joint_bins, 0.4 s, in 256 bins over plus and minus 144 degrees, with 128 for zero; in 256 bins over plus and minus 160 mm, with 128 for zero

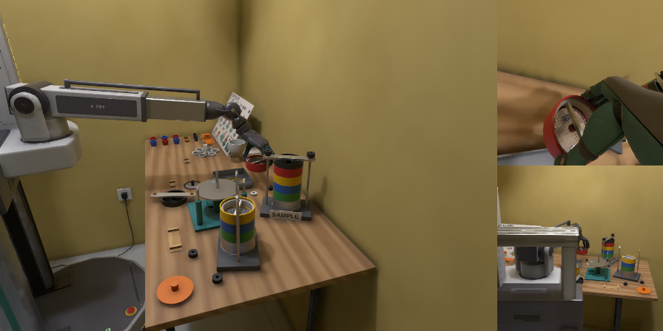R joints 18 84 192 -20 -51 34, 778 -270 902, 0 0 -100, 72 -69 0, 93, tips 15 -10 122, 21 100 120, 4 98 123, -12 95 119, -28 94 102. Torso joints 672. Base. Camera 204 -1240 1376, 43 80 -40, 88 -48 0

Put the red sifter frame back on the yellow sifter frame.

133 132 80 132 126 121 217 128 128 128 128 128 128 128 128 128 128 128 128 128 128 128 128 128 128 128
